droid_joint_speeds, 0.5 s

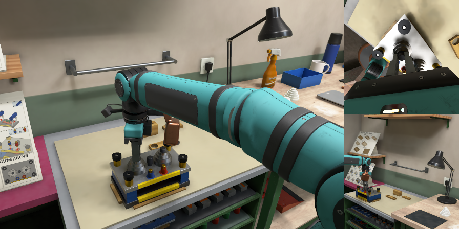R joints 13 -15 115 0 81 127, 486 -97 137, 0 0 -100, 64 -77 0, 17. Camera 8 333 601, 56 -69 -45, -77 -64 4

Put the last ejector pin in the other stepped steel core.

[0.00, 0.00, -0.03, 0.00, 0.03, 0.00, 0.74]
